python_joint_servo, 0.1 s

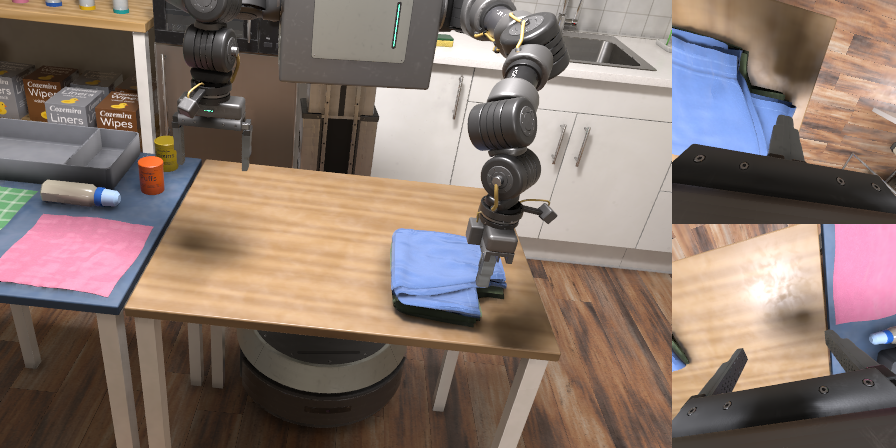R joints 118 43 -119 120 -72 13 -8, 462 -301 212, 0 0 -100, -15 -99 0, 109. L joints 95 5 -124 47 -67 25 38, 670 178 105, 0 0 -100, 99 -15 0, 0. Torso joints 750. Base. Camera 1491 -213 723, -84 12 -53, 9 99 9
right.servo_j([2.056, 0.742, -2.081, 2.086, -1.249, 0.227, -0.134])
right.gripper.move(0.109)
left.servo_j([1.655, 0.079, -2.160, 0.825, -1.176, 0.444, 0.660])
left.gripper.move(0.000)
torso.move(0.750)
base.move(0.000, 0.000, 0.000)

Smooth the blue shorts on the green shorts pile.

right.servo_j([2.056, 0.741, -2.081, 2.088, -1.249, 0.226, -0.133])
left.servo_j([1.667, 0.099, -2.147, 0.858, -1.183, 0.431, 0.667])
left.gripper.move(0.015)
